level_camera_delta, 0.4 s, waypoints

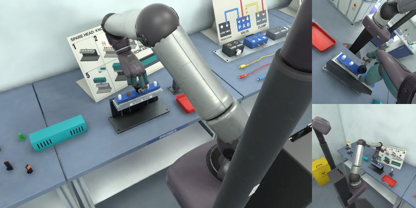R -65 624 722, 0 100 1, 62 1 -79, 38, tips 15 20 124, 24 73 126, 7 74 126, -10 40 66, -21 39 59. Base. Camera 1657, 1 71 70, 100 -1 0

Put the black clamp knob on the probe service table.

R499501499499511500499t500500500i500500500m500500500r500500499l501500499
